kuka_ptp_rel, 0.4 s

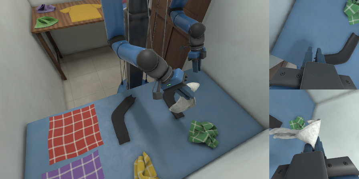R joints -3 -1 117 39 -75 -128, 530 -56 1022, 53 63 -56, 42 38 82, 10. L joints -15 -29 132 -13 -81 31, 338 199 898, 40 12 -91, 29 -96 0, 14. Torso joints 739. Base. Camera 718 -380 1444, -55 25 -79, 39 92 2

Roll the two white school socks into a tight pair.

R: PTP_REL {A1 -2.56, A2 -2.50, A3 4.65, A4 -13.19, A5 2.80, A6 14.13}
R: GRIP(9.1)
